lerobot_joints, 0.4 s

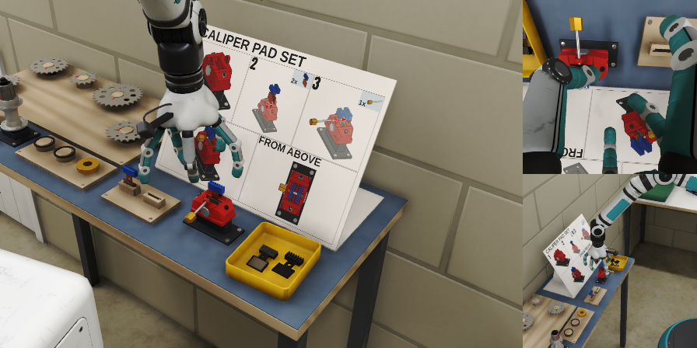R joints -10 61 77 -5 41 -10, 684 92 113, 2 -6 -100, 92 40 0, 74, tips 0 -31 147, 82 -27 147, 18 25 147, -43 60 147, -71 -23 147. Torso joints 860. Base. Camera -46 -294 662, 77 28 -57, 36 -93 3
{"j1.pos": -9.6, "j2.pos": 61.3, "j3.pos": 77.2, "j4.pos": -5.2, "j5.pos": 40.9, "j6.pos": -10.1, "grip.pos": 47, "thumb_x.pos": 0.0, "thumb_y.pos": -30.7, "thumb_z.pos": 146.6, "index_x.pos": 82.1, "index_y.pos": -26.7, "index_z.pos": 147.0, "middle_x.pos": 18.0, "middle_y.pos": 24.8, "middle_z.pos": 146.6, "ring_x.pos": -42.9, "ring_y.pos": 59.6, "ring_z.pos": 146.9, "little_x.pos": -70.6, "little_y.pos": -22.8, "little_z.pos": 146.9, "t1.pos": 860.0, "forward.pos": 0.0, "left.pos": 0.0, "turn_left.pos": 0.0}

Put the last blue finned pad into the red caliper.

{"j1.pos": -12.8, "j2.pos": 62.8, "j3.pos": 74.2, "j4.pos": -3.5, "j5.pos": 42.6, "j6.pos": 34.7, "grip.pos": 47, "thumb_x.pos": 0.0, "thumb_y.pos": -31.6, "thumb_z.pos": 146.5, "index_x.pos": 82.7, "index_y.pos": -26.8, "index_z.pos": 146.6, "middle_x.pos": 18.0, "middle_y.pos": 25.4, "middle_z.pos": 146.0, "ring_x.pos": -42.6, "ring_y.pos": 58.9, "ring_z.pos": 147.2, "little_x.pos": -70.8, "little_y.pos": -22.8, "little_z.pos": 146.9, "t1.pos": 860.0, "forward.pos": 0.0, "left.pos": 0.0, "turn_left.pos": 0.0}
